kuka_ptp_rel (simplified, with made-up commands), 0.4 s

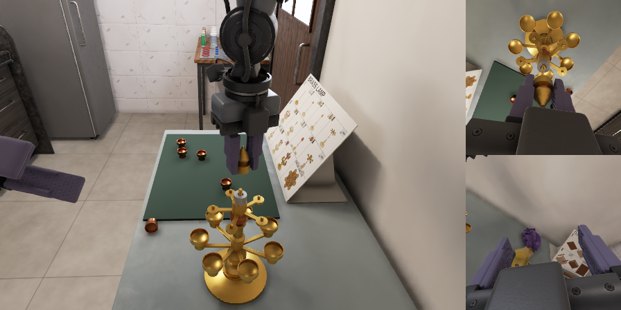R joints -38 12 3 134 -22 -11 -40, 398 -170 430, 89 42 -17, 38 -48 79, 94. L joints 80 22 -103 92 -73 -10 123, 460 97 315, 0 0 -100, -58 -81 0, 27. Torso joints 726. Base. Camera 651 -263 597, -42 72 -55, 85 52 3

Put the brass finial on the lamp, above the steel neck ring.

L: PTP_REL {A1 -4.24, A2 -1.49, A3 -1.85, A4 -5.03, A5 4.13, A6 -2.38, A7 -3.62}
L: GRIP(16.6)
